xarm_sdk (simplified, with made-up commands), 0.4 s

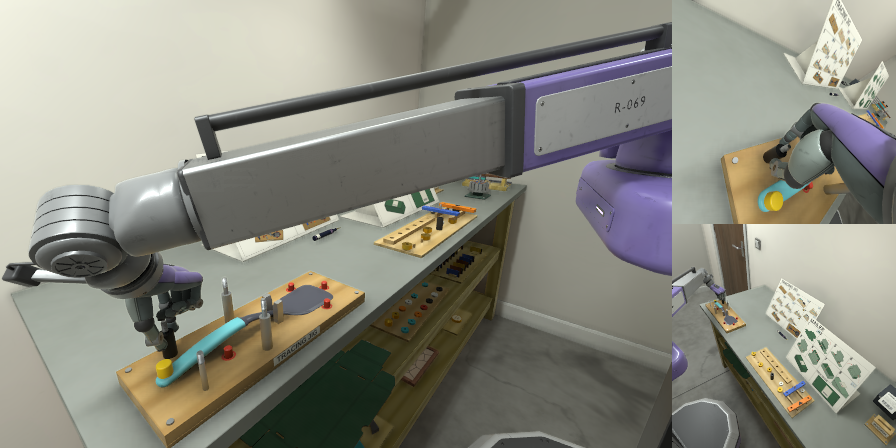R 680 429 61, 1 -2 -100, 46 -89 2, 6, tips 15 29 122, 15 67 123, 7 33 75, -8 29 69, -17 30 61. Base. Camera 282 664 358, 43 -84 -32, -89 -46 -1
arm.set_servo_cartesian([680.1, 428.6, 60.8, 178.9, -0.1, 27.6])
arm.set_gripper_position(53)
arm.move_thumb(14.9, 29.2, 121.9)
arm.move_index(15.1, 66.8, 122.8)
arm.move_middle(6.8, 33.2, 75.3)
arm.move_ring(-8.1, 29.0, 69.2)
arm.move_little(-17.2, 30.4, 60.8)
base.move(0.0, 0.0, 0.0)

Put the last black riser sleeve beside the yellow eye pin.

arm.set_servo_cartesian([679.0, 425.8, 84.3, 178.9, -0.1, 27.6])
arm.set_gripper_position(86)
arm.move_thumb(15.0, 27.7, 121.9)
arm.move_index(14.8, 67.5, 122.6)
arm.move_middle(5.8, 35.5, 85.7)
arm.move_ring(-9.0, 30.8, 75.2)
arm.move_little(-17.2, 30.9, 65.7)
base.move(0.1, 0.1, 0.0)
